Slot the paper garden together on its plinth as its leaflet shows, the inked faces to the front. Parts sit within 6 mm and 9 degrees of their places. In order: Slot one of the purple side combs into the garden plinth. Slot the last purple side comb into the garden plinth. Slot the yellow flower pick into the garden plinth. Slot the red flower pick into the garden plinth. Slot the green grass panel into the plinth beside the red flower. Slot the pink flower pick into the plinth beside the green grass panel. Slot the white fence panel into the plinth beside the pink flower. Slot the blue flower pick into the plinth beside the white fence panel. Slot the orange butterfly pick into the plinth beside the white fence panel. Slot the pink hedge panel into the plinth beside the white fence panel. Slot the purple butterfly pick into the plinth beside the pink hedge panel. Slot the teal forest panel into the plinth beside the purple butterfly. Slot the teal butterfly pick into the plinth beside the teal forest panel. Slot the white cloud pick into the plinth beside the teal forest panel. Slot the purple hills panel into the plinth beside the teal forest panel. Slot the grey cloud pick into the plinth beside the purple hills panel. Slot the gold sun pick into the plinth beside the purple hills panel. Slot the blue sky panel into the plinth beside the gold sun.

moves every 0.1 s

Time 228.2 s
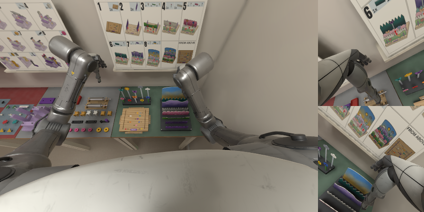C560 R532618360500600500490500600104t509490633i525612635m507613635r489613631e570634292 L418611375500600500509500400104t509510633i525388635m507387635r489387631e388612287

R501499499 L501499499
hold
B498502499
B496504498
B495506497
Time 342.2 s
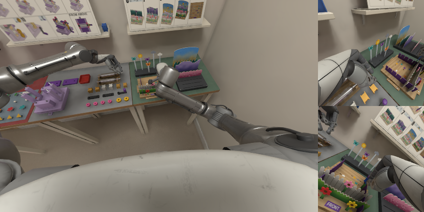C560 R502626381496595530484470594000t518545633i518556636m507548568r489547560e579623306 L437622391549585480476491403003t516463634i517435636m507453580r489457571e366563298

Rt505538478
Rt505538478
Rt505538478i510457470
R502501499t505538478
R502503499t505538478
R501504499t505538478
R501504499t505538478
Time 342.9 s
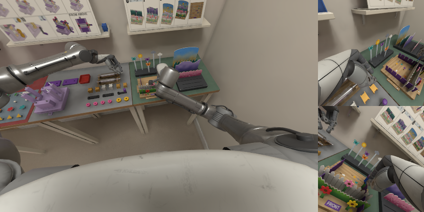C560 R502627381496595530484470594000t518545633i518556635m507548568r489547560e580624305 L437622391549585480476491403003t516463634i517435636m507453580r489457571e366563298

R501503499t505538478
Rt505538478
Rt505538478
Rt504538478
Rt504538478
R501502499t504538478
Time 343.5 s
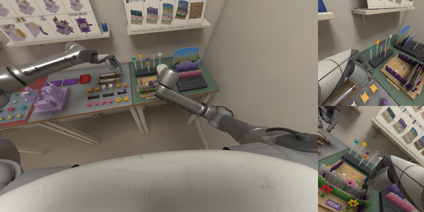C560 R502628381496595530484470594000t518545633i518556635m507548568r489547560e580624304 L437622391549585480476491403003t516463634i517435636m507453580r489457571e366563298

R501506499t504538478
Rt504538478
R501501499t504538478
Rt504538478e502497503
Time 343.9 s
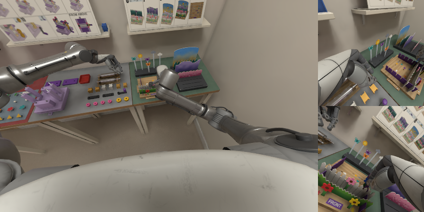C560 R502630381496595530484470594000t518545633i518556635m507548568r489547560e580625304 L437622391549585480476491403003t516463634i517435636m507453580r489457571e366563298

Rt504538478
Rt504538478
Rt503531484i508463478
Rt501513495i503485494
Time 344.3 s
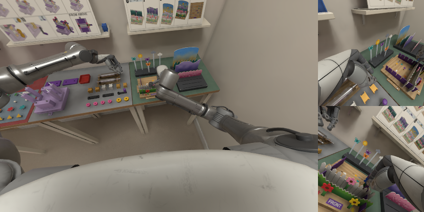C560 R502630381496595530484470594000t518545633i518556635m507548568r489547560e581624304 L437622391549585480476491403003t516463634i517435636m507453580r489457571e366563298

Rt500499500i500501500
hold
hold
Rt500500499i499500499
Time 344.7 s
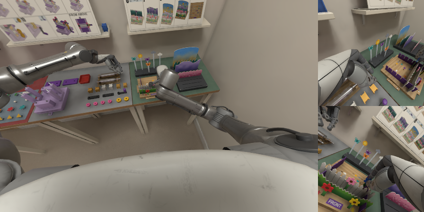C560 R502630381496595530484470594000t517543633i518559636m507548568r489547560e581624304 L437622391549585480476491403003t516463634i517435636m507453580r489457571e366563298

Rt500498499i500502499
Rt499494500i499507499m500500502r500499503
Rt499492501i499508500m500497504r500498506
Rt499495501i499505500m500499507r500497507
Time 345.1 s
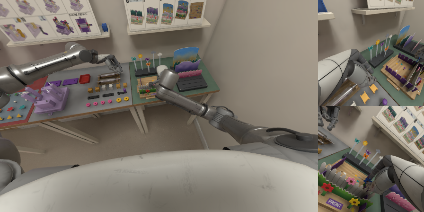C560 R502630381496595530484470594002t516538633i517564635m507547570r489545563e581624304 L437622391549585480476491403003t516463634i517435636m507453580r489457571e366563298

R501498499t500499501i500501501m500500504r500498507
R501491499m500500503
R500483499m500500502r500500503
R496474499m500500502
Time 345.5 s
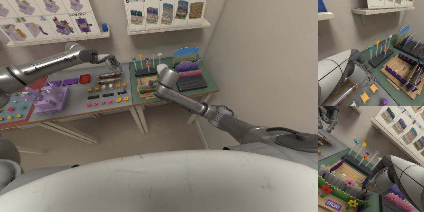C560 R502627381496595530484470594003t516536634i517565636m507546575r489543570e580623305 L437622391549585480476491403003t516463634i517435636m507453580r489457571e366563298

R491468501500499500500m500500502
R486474514m500500502 L501499499
R481484528m499500502e481482525
R480492538499499501500m499500502e480480525
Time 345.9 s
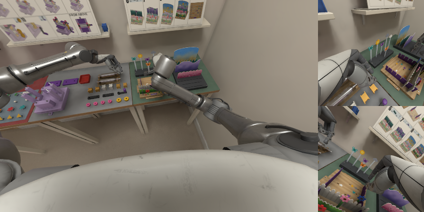C560 R496617387496595530483470594003t516536634i517565636m507547578r489543571e573618315 L437622391549585480476491403003t516463634i517435636m507453580r489457571e366563298

R479496543m500500502e479481523
R480498544e477481522
R480499545501499501500e477480520
R482505541e478482515
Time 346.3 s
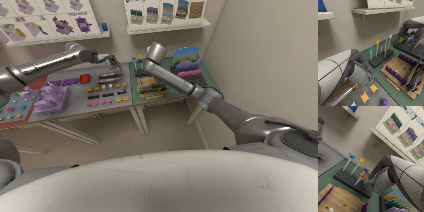C560 R487616407495596528482472594003t516536634i517565636m507547580r489543571e563609324 L437622391549585480476491403003t516463634i517435636m507453580r489457571e366562298

R487513535
R492516524
R498516513
R500510505
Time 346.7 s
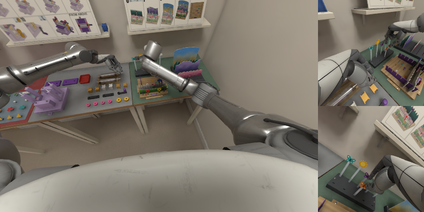C560 R483622418495596528482471594003t516536634i517565636m507547580r489543571e557606326 L438622391549585480476491403003t516463634i517435636m507453580r489457571e366563298

hold
hold
hold
R501505499
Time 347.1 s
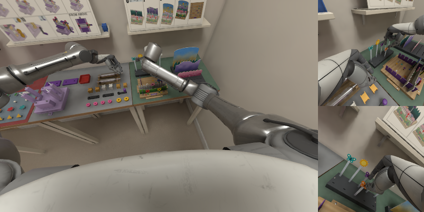C560 R482623418494596529482471594003t516536634i517565636m507547580r489543571e557606326 L438622391549585480476491403003t516463634i517435636m507453580r489457571e366563298

R501511498
R501512498
R502511498
R502506498
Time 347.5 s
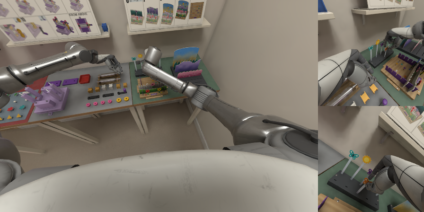C560 R483629418494596529482471594003t516536634i517565636m507547580r489543571e557608324 L438622391549585480476491403003t516463634i517435636m507453580r489457571e366563298

R501501499
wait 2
Rt500501500i500497499
Rt500504501i500494500
hold
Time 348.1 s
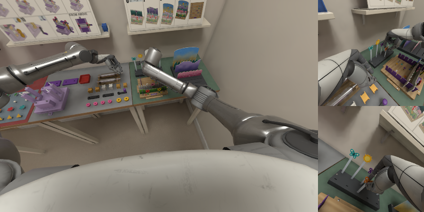C560 R483629418494596529482470594001t516538634i517562636m507547580r489543571e557608324 L438622391549585480476491403003t516463634i517435636m507453580r489457571e366563298

Rt501505500i501495500
Rt501507499i501494499
Rt501506498i501494498
Rt502522491i504479490m500500498r500500498
